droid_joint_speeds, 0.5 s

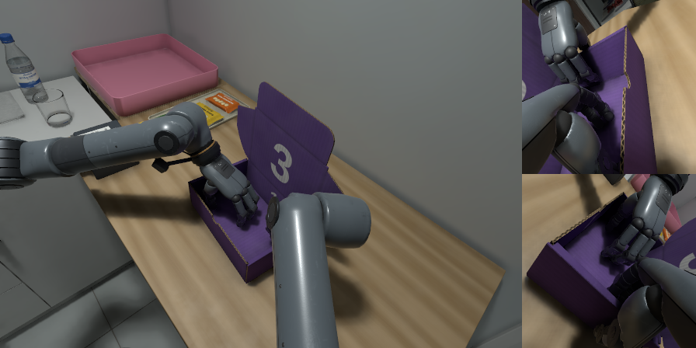R joints 28 45 -34 109 67 -69 -38, 552 -126 31, 16 -9 -98, 17 98 -6, 20, tips 16 25 123, 25 63 125, 6 62 125, -14 60 122. L joints 26 27 -34 106 54 -75 -24, 523 25 18, 0 0 -100, -31 95 0, 61, tips 16 -9 123, 27 -86 125, 6 -86 124, -16 -86 121. Torso joints 651. Base. Camera 258 -290 551, 54 46 -70, 70 -71 8

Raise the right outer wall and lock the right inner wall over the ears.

[-0.14, 0.02, 0.15, 0.00, 0.19, 0.15, -0.19, 1.00, 0.003, 0.017, -0.007, -0.001, -0.015, -0.004, 0.000, -0.011, -0.004, 0.001, -0.006, -0.001, 0.00, 0.00, 0.00, 0.00, 0.00, 0.00, 0.00, 0.36, 0.000, 0.000, 0.000, 0.000, 0.000, 0.000, 0.000, 0.000, 0.000, 0.000, 0.000, 0.000, 0.000, 0.000, 0.000, -0.002]
